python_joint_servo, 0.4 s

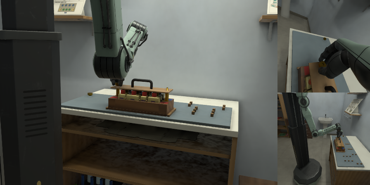R joints -42 10 104 26 -87 -40, 386 420 131, -1 1 -100, 5 100 1, 17, tips 18 35 148, 32 70 151, 7 73 149, -13 49 71. Torso joints 733. Base. Camera -251 -663 327, 56 80 -19, 82 -57 3
arm.servo_j([-0.741, 0.180, 1.815, 0.449, -1.512, -0.696])
arm.gripper.move(0.017)
arm.move_thumb(0.018, 0.035, 0.148)
arm.move_index(0.032, 0.070, 0.151)
arm.move_middle(0.007, 0.073, 0.149)
arm.move_ring(-0.013, 0.049, 0.071)
torso.move(0.733)
base.move(0.000, 0.000, 0.000)

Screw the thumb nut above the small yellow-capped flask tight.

arm.servo_j([-0.777, 0.139, 1.869, 0.338, -1.443, -0.515])
arm.gripper.move(0.002)
arm.move_thumb(0.024, 0.067, 0.136)
arm.move_index(0.028, 0.054, 0.144)
arm.move_middle(0.007, 0.058, 0.143)
arm.move_ring(-0.013, 0.050, 0.068)
